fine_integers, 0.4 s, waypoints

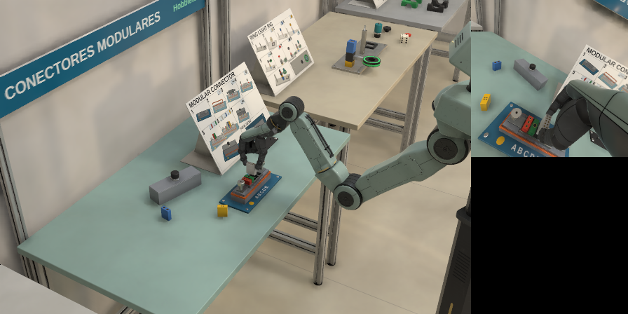R 653 293 118, -7 14 -99, 92 40 -1, 18, tips 20 28 149, 21 76 150, 9 55 76, -13 52 68. Base. Camera -817 1360 1335, 69 -47 -55, -57 -82 -1
65308,29347,11753,-16494,-25050,-1233,1805,1953,2826,14887,2061,7623,15028,857,5460,7566,-1330,5206,6775,0,0,0

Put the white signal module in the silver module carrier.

65241,29433,11518,-16418,-25045,-1230,301,2055,3994,14678,2261,6570,14747,853,5377,7636,-1329,5214,6777,1,0,-1
